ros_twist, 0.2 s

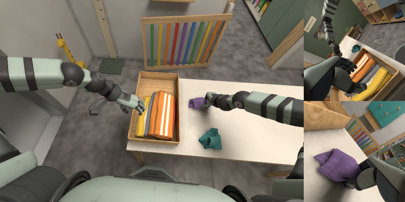R 547 -267 16, 2 1 -100, 100 0 2, 5, tips 13 24 105, 20 42 105, 4 41 106, -10 39 103. L 376 106 176, 1 -7 -100, 3 100 -7, 46, tips 13 -10 105, 17 -69 105, 3 -69 105, -10 -69 102. Base. Head 5 58. Camera 123 6 685, 52 5 -85, 9 -100 0

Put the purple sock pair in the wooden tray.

right_twist: {linear: {x: 0.005, y: -0.001, z: 0.007}, angular: {x: 0.00, y: 0.00, z: 0.00}}
right_gripper: {position: 0.031}
right_thumb: {thumb_x: -0.010, thumb_y: -0.203, thumb_z: 0.025}
right_index: {index_x: 0.012, index_y: 0.179, index_z: 0.025}
right_middle: {middle_x: -0.009, middle_y: 0.202, middle_z: 0.015}
right_ring: {ring_x: -0.018, ring_y: 0.193, ring_z: 0.001}
left_twist: {linear: {x: 0.000, y: 0.000, z: 0.000}, angular: {x: 0.00, y: 0.00, z: 0.00}}
left_gripper: {position: 0.046}
left_thumb: {thumb_x: 0.000, thumb_y: 0.000, thumb_z: 0.000}
left_index: {index_x: 0.000, index_y: 0.000, index_z: 0.000}
left_middle: {middle_x: 0.000, middle_y: 0.000, middle_z: 0.000}
left_ring: {ring_x: 0.000, ring_y: 0.000, ring_z: 0.000}
cmd_vel: {linear: {x: 0.000, y: 0.000}, angular: {z: 0.00}}
head: {pan: 0.00, tilt: 0.00}
